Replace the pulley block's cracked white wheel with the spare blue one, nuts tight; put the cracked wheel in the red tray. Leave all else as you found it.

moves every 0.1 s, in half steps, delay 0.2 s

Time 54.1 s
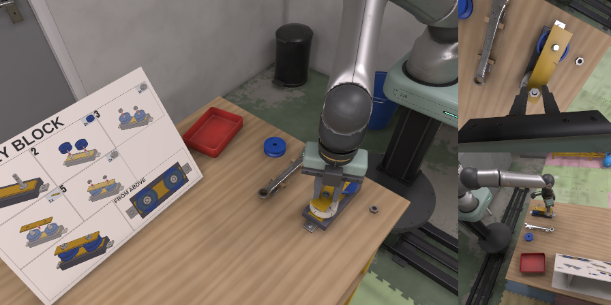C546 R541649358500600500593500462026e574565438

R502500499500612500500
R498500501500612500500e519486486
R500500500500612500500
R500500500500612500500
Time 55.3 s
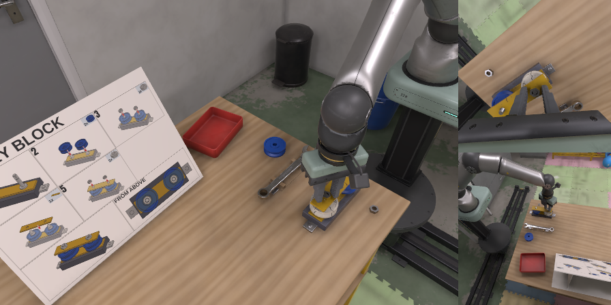C546 R541649357500600500402500482026e589557427

hold
hold
R500500500500492500500
R500500500500452500496e485504513
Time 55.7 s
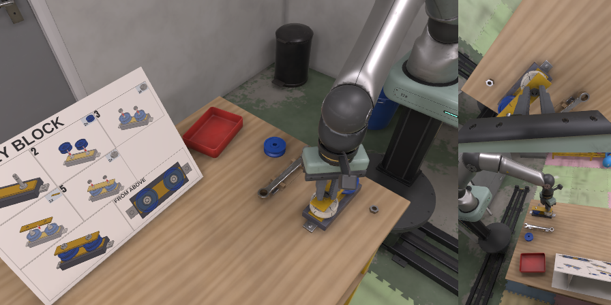C546 R541649357500600500400500496017e590557426

R500500500500408500500
R500500500500390500500
R500500500500388500500
R500500500499386498500e474512520
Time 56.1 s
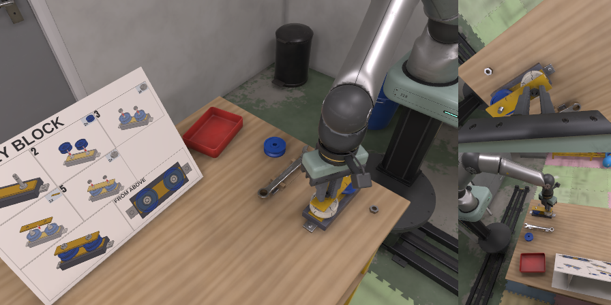C546 R541649357500600500408500460016e587558428

R500500500500388500500
R500500500500388500500
R500500500500388500500e474516518
R500500500500386500500
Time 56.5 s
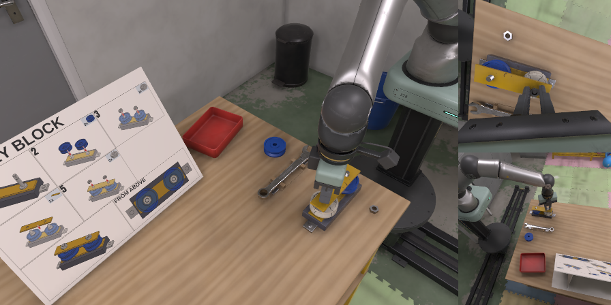C546 R541649357500600500472500404016e582560432

R500500500502386499500
R500500500502388499500e475518515
R500500500500388500500
R501500502500386500500
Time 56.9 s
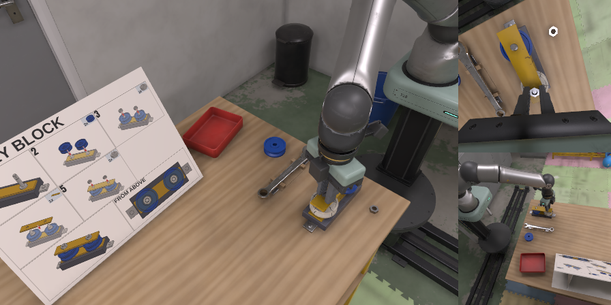C546 R541649357500600500556500417016e577563436

R501500502500386500500
R500500500500388500500e479522514
R500500500500388500500
R500500500500386500500
